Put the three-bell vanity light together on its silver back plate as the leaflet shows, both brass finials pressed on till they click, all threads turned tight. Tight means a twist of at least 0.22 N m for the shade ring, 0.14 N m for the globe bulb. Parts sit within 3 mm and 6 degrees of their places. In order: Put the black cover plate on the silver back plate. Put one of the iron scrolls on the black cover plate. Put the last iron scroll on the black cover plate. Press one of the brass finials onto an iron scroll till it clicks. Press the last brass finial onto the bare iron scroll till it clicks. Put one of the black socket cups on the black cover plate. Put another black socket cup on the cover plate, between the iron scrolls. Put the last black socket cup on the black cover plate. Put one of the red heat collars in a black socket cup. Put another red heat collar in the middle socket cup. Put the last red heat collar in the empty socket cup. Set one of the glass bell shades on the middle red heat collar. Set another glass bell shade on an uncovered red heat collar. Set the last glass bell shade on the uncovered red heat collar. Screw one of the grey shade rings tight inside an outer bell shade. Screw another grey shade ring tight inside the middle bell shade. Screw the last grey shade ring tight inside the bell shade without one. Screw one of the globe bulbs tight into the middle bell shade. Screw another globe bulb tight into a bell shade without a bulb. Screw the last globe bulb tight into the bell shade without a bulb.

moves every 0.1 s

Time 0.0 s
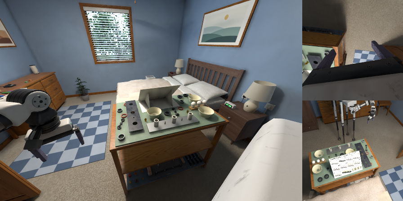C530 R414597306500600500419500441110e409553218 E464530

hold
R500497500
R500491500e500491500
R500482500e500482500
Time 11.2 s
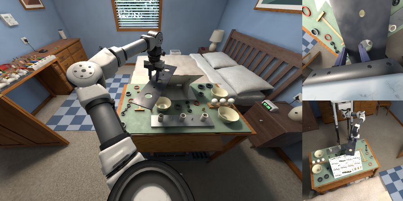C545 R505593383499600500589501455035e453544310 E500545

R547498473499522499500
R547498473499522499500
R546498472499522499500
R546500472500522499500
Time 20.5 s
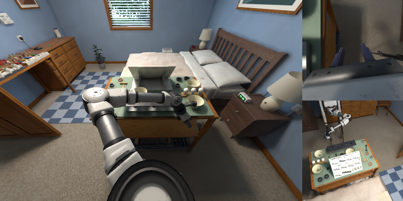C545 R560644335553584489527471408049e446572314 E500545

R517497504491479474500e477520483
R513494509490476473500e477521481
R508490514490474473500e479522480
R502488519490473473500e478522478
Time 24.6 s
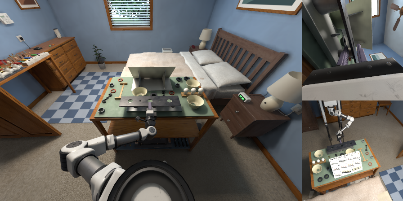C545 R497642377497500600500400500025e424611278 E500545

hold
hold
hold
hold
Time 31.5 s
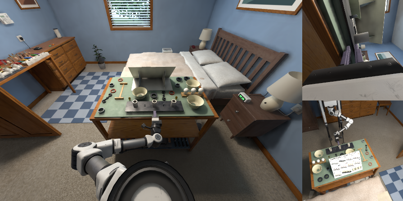C545 R506656368498510599499401510013e429619280 E500545

R500493478
R500487478
R500481481
R500477487e493488498
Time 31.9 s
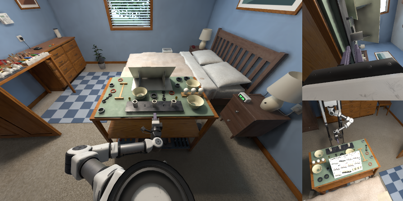C545 R506650360498511599499401511013e426617276 E500545

R500477494
R500485498
hold
hold
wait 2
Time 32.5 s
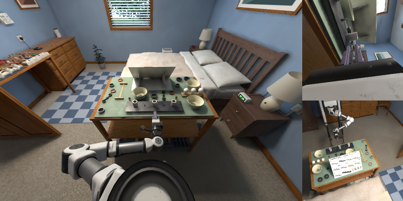C545 R506645359498510599499401510013e425614276 E500545

hold
hold
R500501501
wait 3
R500499500
R502498501500502500500
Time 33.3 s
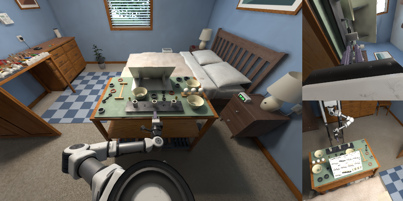C545 R506646359498510599499401510013e425614276 E500545

R506496503501504500500
R510494505502506500500
R515491507503508500500e499495504
R520488508504512501500e498493503
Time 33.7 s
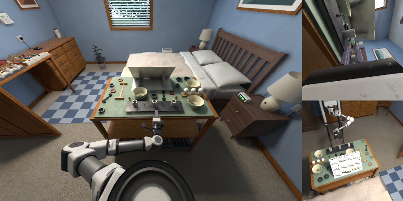C545 R510643361505508600500400508013e425612278 E500545

R524486509504515501500e499491504
R528484508504517501500e498487507
R532482507504519502500e498485508
R535482504504521503500e498483509
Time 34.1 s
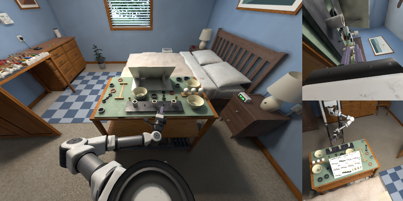C545 R521637364528503596503400502013e424608280 E500545

R537482501504523505500e498481509
R539483497504526506500e499479510
R540485493504527508500e499479510
R538489488503528510500e500478510
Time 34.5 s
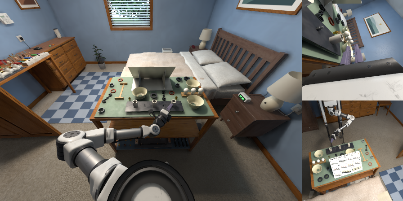C545 R537630364558501581511401494013e424600285 E500545

R536493483502529512500e502478511
R532497480501529515500e501475511
R526501477500528518500e503475511
R520505476499527520500e503473511
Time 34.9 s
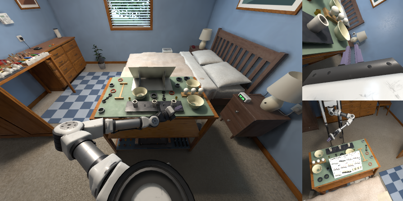C545 R550629356584515553527405485013e425590289 E500545

R512509476499526521500e503474510
R504512477499525523500
R496513478498523525500e506476510
R488513482498520527500e507479509
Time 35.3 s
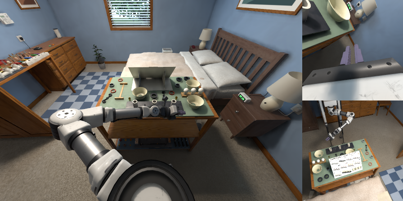C545 R553633347587544521548417473013e427578294 E500545

R479513486498517528500e506480507
R474510489499516529500e507475508
R469507493499513529500e509477508
R467503497499511528500e508477507
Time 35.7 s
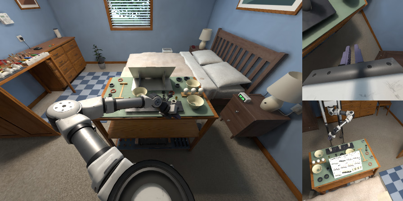C545 R543637342566575503571440462013e429570297 E500545

R465499500500509527500e508477506
R464495502500507526500e509479506
R465491504501505524500e509481505
R468489504501503522500e509483505
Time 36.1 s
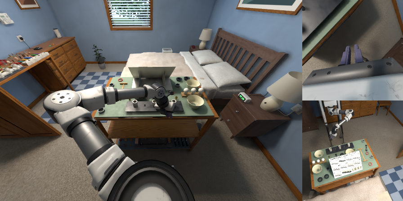C545 R530636343538592498582465455013e433561299 E500545

R470488505501502520500e508484504
R474487505501501518500e508486504
R478488505501501515500e506489503
R482488504501501512500e505491502
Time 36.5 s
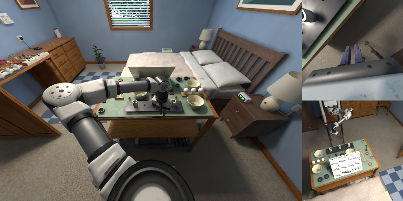C545 R517630345510599499587491452013e435556300 E500545

R486490503501500509500e503493501
R491493501501500507500e503494501
R495497500
R498499500
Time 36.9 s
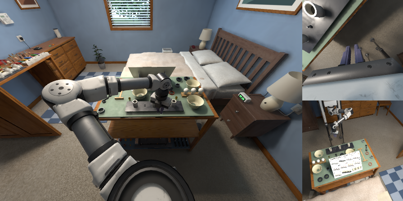C545 R513627345500600500588500452013e437553300 E500545

hold
hold
hold
B502500500
B508497500
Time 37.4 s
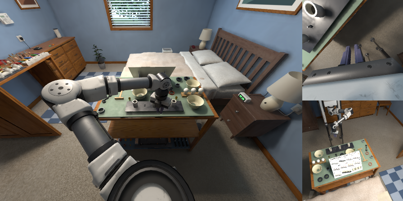C545 R513627346500600500588500452013e437553300 E500545

B519492500
B531486500
B542482500
B551478501
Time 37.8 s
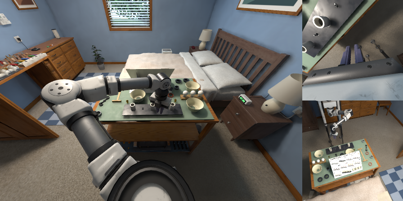C545 R513627346500600500588500452013e438553303 E500545

B557475501
B561474501
B562473500
B561474500
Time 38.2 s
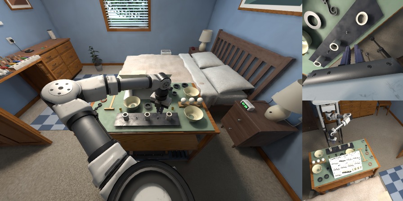C545 R513627345500600500588500452013e436553300 E500545

B557475500
B551478500
B542482500
B532487500
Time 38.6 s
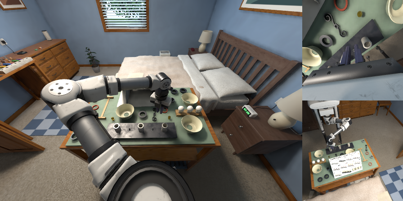C545 R513627345500600500588500452013e436553300 E500545

B520492501
hold
hold
hold
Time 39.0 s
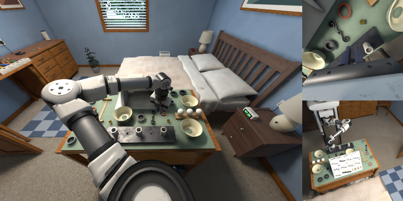C545 R513627345500600500588500452013e437553300 E500545

hold
hold
hold
hold
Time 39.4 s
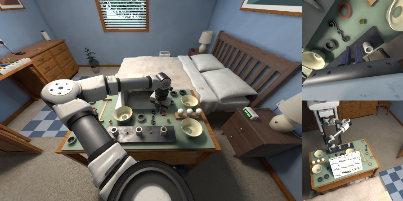C545 R513627345500600500588500452013e437553300 E500545

R494500508500516500527
R488500517500532500500
R485501522500544500500
R486503521500549500500
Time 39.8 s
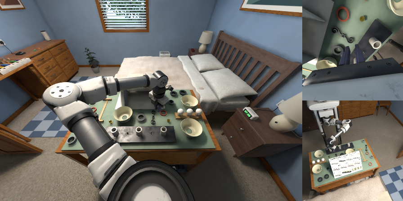C545 R509627351500600500564500423024e436557300 E500545

R488507518500552500500
R490512515500553500500
R492517511500553500500
R494520508501553500500
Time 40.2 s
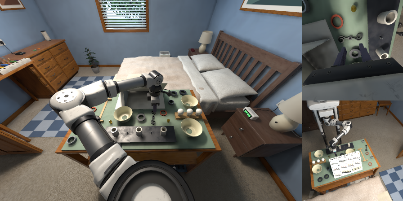C545 R504632357500600499496499400040e435564302 E500545

R496521505501553500500
R497521504500553500500
R498522503500553500500
R499523503500552500500
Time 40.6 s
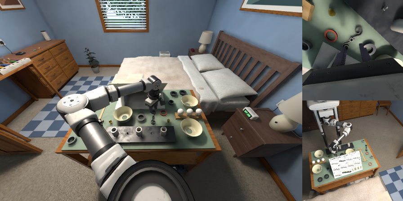C545 R503639359500600499436500423040e434570303 E500545

R499524502500551500500
R499525501500548500500
R499524501501539500500
R500520500501527500500
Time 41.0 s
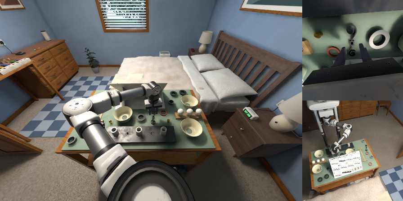C545 R503650359500600500401500487040e435576304 E500545

R500512500500514500500
hold
hold
hold
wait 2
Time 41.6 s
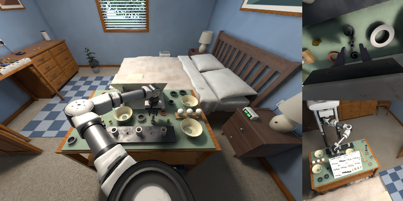C545 R503653360500600500400500499040e435577304 E500545

hold
R500500499
hold
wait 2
R501505501
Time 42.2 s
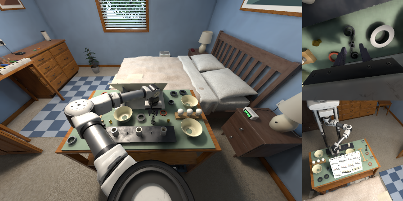C545 R503653359500600500400500499040e435577304 E500545

R502511503
R502516502501501500500
R501517501
R501514500500500500500
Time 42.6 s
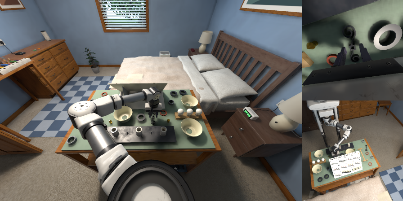C545 R503660360500600500400500500040e436580305 E500545

R500509500
hold
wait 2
R500500500500500500460
hold
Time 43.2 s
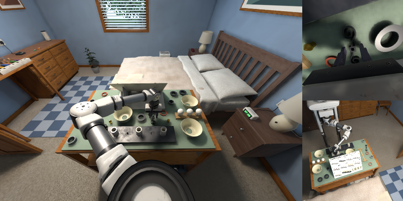C545 R503661360500600500400500499040e436581305 E500545

hold
hold
hold
hold
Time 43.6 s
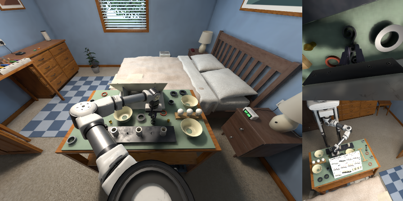C545 R503661360500600500400500499017e436581305 E500545

hold
hold
R500491499
R500475498
R499459491
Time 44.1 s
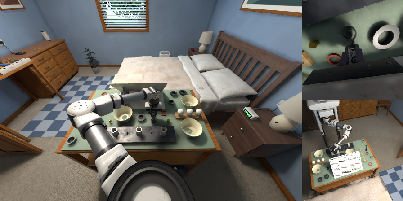C545 R503655359500600500400500499017e435579304 E500545

R497452479
R495459464e480479476
R493473451
R492489443500499500500
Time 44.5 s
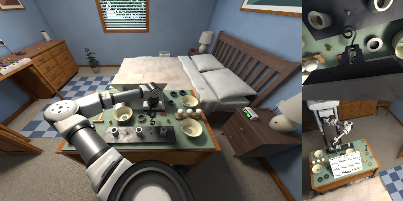C545 R502642347500600501400500499017e429571296 E500545

R492500440
R493508448
R495515462
R497515477
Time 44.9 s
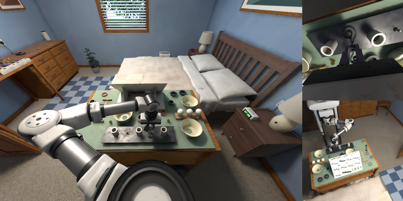C545 R499645325500600501400500498017e421570284 E500545

R499509490
hold
hold
hold
R501500500
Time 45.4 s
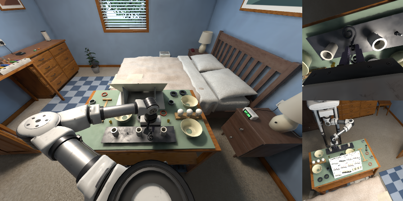C545 R499646323500600500400500499017e421571283 E500545

R502501501
R502501501
R502501501500499499500
R502502500
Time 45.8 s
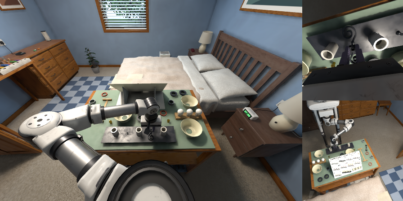C545 R500647324501600500400501498017e421571284 E500545

R501504500
R500505500
R500506500
R500505500
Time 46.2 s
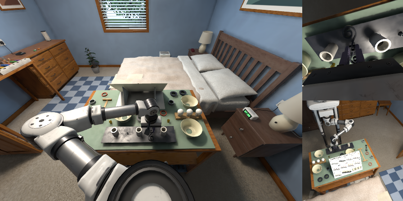C545 R500649324501600500400501498017e421572284 E500545

R500505500
R500505500
R500505500
R500505500
